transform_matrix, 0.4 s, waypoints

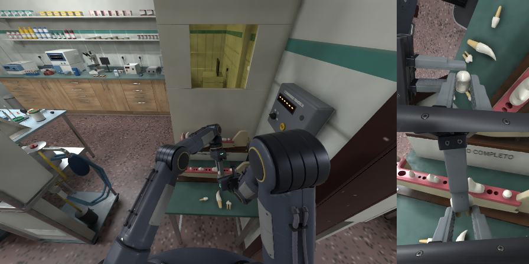R 464 -123 167, 71 22 -67, 31 -95 1, 25. L 485 -116 182, -56 -19 -80, 76 27 -59, 21. Base. Camera 60 0 789, 78 1 -62, 1 -100 0
right matrix: 0.639 0.306 0.705 0.464 0.210 -0.952 0.223 -0.123 0.740 0.005 -0.673 0.167; gripper: 0.025
left matrix: -0.325 0.759 -0.564 0.485 0.946 0.266 -0.187 -0.116 0.008 -0.594 -0.804 0.182; gripper: 0.021
base: 0.000 0.000 0.000

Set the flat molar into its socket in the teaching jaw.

right matrix: 0.639 0.306 0.705 0.464 0.210 -0.952 0.223 -0.123 0.740 0.005 -0.673 0.168; gripper: 0.039
left matrix: -0.326 0.760 -0.563 0.485 0.945 0.266 -0.188 -0.116 0.007 -0.593 -0.805 0.182; gripper: 0.017
